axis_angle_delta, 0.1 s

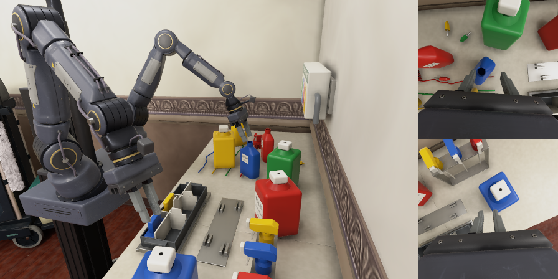R 438 -340 252, 35 -13 -93, -35 -94 0, 20. L 549 315 198, 39 -5 -92, -17 -98 -2, 56. Base. Camera 707 -747 593, -28 89 -35, 96 28 -4

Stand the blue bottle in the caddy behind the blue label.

right position: 0.0 0.0 0.0
left position: 0.9 1.6 -0.4; rotation: -0.38 -0.13 0.91 2.7
base: 0.0 0.0 0.0
